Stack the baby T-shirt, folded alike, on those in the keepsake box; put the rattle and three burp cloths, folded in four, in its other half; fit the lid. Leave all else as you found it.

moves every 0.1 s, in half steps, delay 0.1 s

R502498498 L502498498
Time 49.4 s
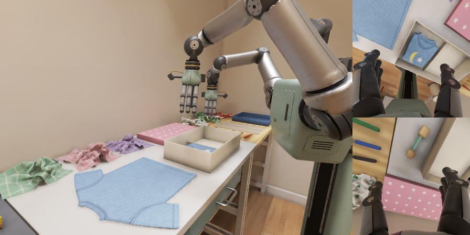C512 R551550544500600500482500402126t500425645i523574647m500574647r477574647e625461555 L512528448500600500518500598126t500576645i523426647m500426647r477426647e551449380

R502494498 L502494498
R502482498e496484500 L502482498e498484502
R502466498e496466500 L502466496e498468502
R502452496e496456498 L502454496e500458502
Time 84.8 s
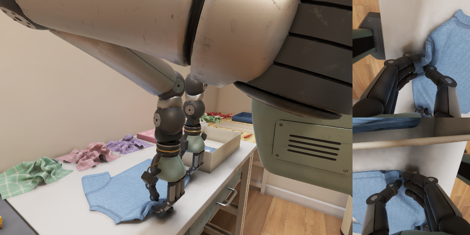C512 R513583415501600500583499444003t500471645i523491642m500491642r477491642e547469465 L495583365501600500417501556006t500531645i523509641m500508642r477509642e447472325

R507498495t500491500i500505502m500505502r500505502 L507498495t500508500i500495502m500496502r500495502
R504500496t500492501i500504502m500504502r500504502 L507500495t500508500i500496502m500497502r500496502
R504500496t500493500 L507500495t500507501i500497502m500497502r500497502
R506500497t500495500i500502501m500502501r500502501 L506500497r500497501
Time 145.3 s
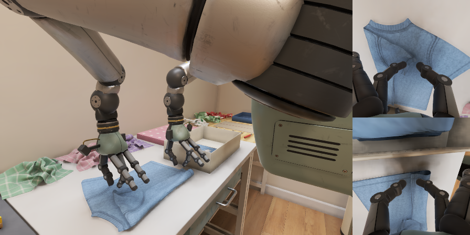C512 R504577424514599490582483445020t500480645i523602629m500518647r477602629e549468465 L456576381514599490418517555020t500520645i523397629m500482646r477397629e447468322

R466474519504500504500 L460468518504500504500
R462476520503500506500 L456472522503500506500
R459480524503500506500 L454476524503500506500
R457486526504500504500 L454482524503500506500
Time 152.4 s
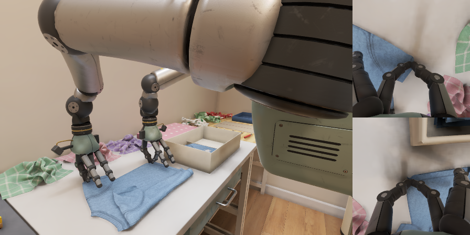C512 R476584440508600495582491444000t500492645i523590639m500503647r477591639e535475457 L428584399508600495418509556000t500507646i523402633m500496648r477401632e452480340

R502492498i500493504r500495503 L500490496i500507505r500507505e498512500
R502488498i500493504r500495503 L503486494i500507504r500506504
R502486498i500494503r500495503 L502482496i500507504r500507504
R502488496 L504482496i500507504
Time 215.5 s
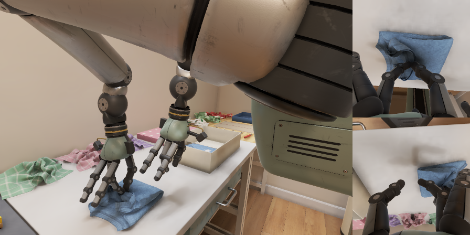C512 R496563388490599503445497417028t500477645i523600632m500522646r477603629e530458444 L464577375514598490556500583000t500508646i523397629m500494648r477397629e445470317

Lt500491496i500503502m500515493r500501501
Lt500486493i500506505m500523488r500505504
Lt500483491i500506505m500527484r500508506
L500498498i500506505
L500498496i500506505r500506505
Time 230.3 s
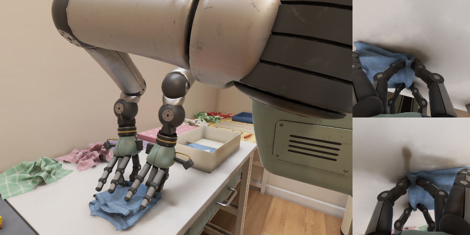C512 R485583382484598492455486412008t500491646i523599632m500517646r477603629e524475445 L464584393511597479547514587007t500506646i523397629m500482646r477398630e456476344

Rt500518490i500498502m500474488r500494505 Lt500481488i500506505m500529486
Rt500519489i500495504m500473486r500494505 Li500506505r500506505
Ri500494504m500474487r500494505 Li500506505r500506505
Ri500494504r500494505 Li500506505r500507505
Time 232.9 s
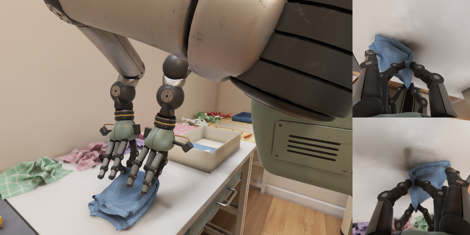C512 R484569380484598492455486412002t500494644i523578645m500513645r477578645e526467444 L463570390511597479547514587003t500505644i523417644m500484645r477412641e455467339

R495476485502500498500 L494474483502498498500e502472482
R492468481504500496500e492474475 L492466481504498498500
R490462479506500499500e491468467 L490460479504500498500
R490456479506500499500 L490456477504500498500
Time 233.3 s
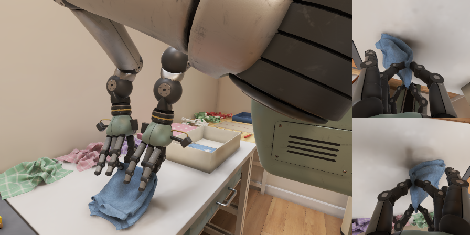C512 R482564377485599494455488411002t500494644i523578645m500513645r477578645e524463440 L461565388512597481546512588003t500505644i523417644m500484645r477412641e455461334

R490456481504500496500 L492456479504500496500
R492456481504498496500 L492456481504498496500
R491456485506498499500 L492454483504498498500
R491454485506498499500 L490452483504498498500
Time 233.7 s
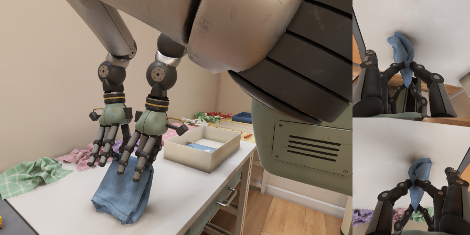C512 R480555372487599498456492411002t500494644i523578645m500513645r477578645e523457433 L459556383514598484546508589003t500505644i523417644m500484645r477412641e453455325

R491450485506498499500 L492450483504496496500
R491450487506498497500 L492450483506496497500e505472466
R493450489504498496500e509462469 L491450485506496499500e515462471
R495454491504496498500e517452467 L495454489504496498500e516466479
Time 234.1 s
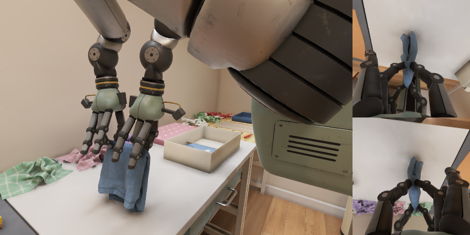C512 R478544370489599502457497410002t500494644i523578645m500513645r477578645e524450427 L456545380516598489544503590003t500505644i523417644m500484645r477412641e453450317

R496458498504494500500e519456474 L497458494502492498500m500527488
R500462504504488500500e517470490 L498462500502488498500
R503466514502482500500e520480506 L497464506500482500500
R504468522500480500500e525482516 L499466508500478500500
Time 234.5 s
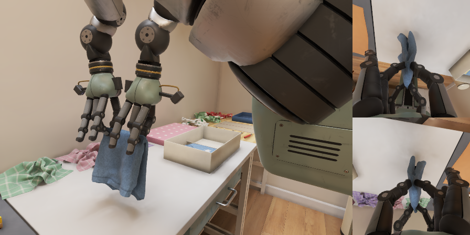C512 R476535368490599504462500407002t500494644i523578645m500513645r477578645e527441421 L455536378518598493538500592003t500505645i523417644m500484645r477412641e456444312

R505468529500478500500 L501466512500478500500
R507468531500478500500 L503470510500478500500e514482503
R509472535500478500500 L503472510500478500500e516478504
R509476535500478500500 L503476512500478500500
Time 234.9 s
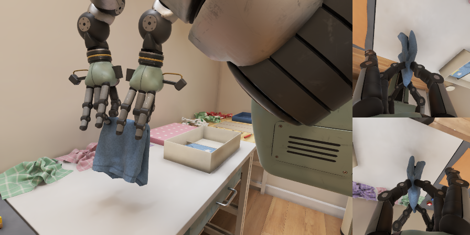C512 R477528374489599502478500402002t500494644i523578645m500513645r477578645e533437426 L454529380519598496522500597003t500505645i523417644m500484645r477412641e458441311

R507482535500478500500 L503482512500478500500
R505486533500478500500 L505486511500478500500
R505488529500478502500 L505490511500478502500
R505490529500478502500 L505490511500478502500
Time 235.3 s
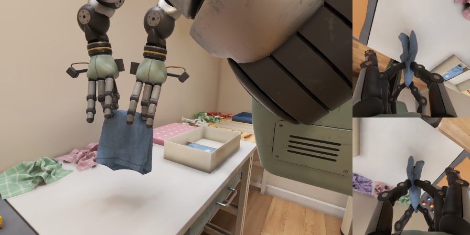C512 R478524382488599500495500400002t500494644i523578645m500513645r477578645e539435432 L454525383519598499506500600003t500505645i523417644m500484645r477412641e459440311

R505490531502476500500 L507490511500476500500
R505492531502478500500 L507492511500478500500
R505492531500478500500 L507492511500478502500e508492503
R505492531500478500500 L509492511500478502500e512486503
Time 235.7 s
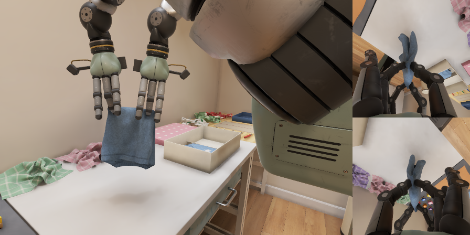C512 R479523389487599499512500401002t500494644i523578645m500513645r477578645e544434437 L455523386519598502488500599003t500505645i523417644m500484645r477412641e458441310

R503492530500478500500e514508523 L511492511500478502500
R503494528500478500500e512508523 L509494511500478500500
R503496528500478500500 L507494511500476500500
R501496528500478500500 L509496511500478502500
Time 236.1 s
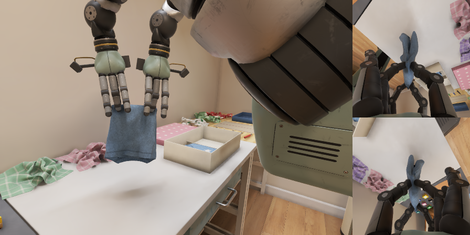C512 R479521395487599496529500404002t500494644i523578645m500513645r477578645e548435442 L457522388517598505471500596003t500505645i523417644m500484645r477412641e459439310

R503496528500478500500 L509498511500478502500
R503496526500478502500 L509496511500478500500
R502496524500478502500 L509496509500478500500
R502498524500478500500 L509498509502478500500
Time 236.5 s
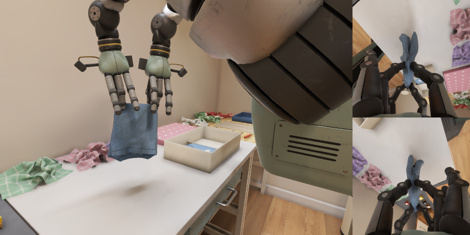C512 R479521402488599494545500411002t500494644i523578645m500513645r477578645e551435445 L458521391516598507455501589003t500505645i523417644m500484645r477412641e458440311

R500498524500478500500 L509500509502478500500
R500498524500478500500 L511500507500478500500
R500498522500478500500 L513498507500478500500
R500498522500478502500 L511498509500476500500
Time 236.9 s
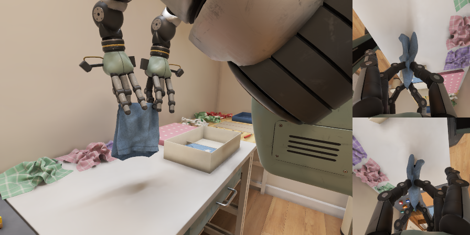C512 R479521407489599492560500420002t500494644i523578645m500513645r477578645e554436448 L460521393514598510441500581003t500505645i523417644m500485645r477412641e457442311

R500498522500478502500 L511498507500476500500
R498498522498478500500 L513498507500478500500
R498498520498478500500 L513498507500478502500
R498500518500478500500e500496496 L512500505500480500500
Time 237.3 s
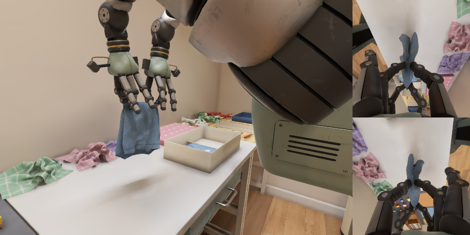C512 R478521412490599489572500431002t500494644i523578645m500513645r477578645e555436449 L462521396512598513428500569003t500505645i523417644m500485645r477412641e456443311

R498498516500480500500 L512500505500482500500
R499498512500486500500 L510498503500486500500
R499498508500490502500 L508498501500490500500
L504498500500494500500
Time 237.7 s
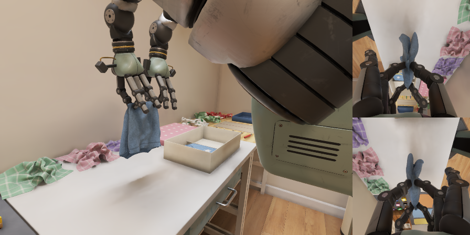C512 R477521416491599487582500442002t500494644i523578645m500513645r477578645e556435449 L464521397510598514419500558003t500505645i523417644m500485645r477412641e456444312

R502498500500498500500
hold
hold
hold
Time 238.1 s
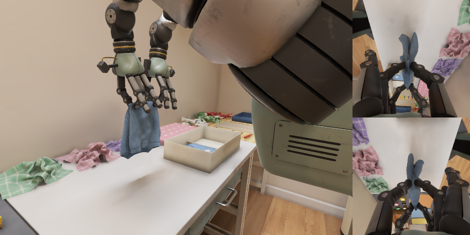C512 R477521417491599487583500444002t500494644i523578645m500513645r477578645e556435449 L464521397510598514417500556003t500505645i523417644m500485645r477412641e456444312

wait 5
B500499500
B500493500
B500482500
B500470500
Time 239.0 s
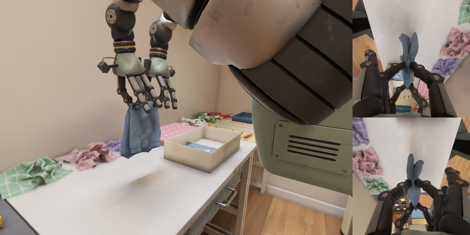C512 R478521418491599487583500444002t500494644i523578645m500513645r477578645e557435450 L465521398510598515417500556003t500505645i523417644m500485645r477412641e457444313

B500460500
B500451500
B501443500
B501438500
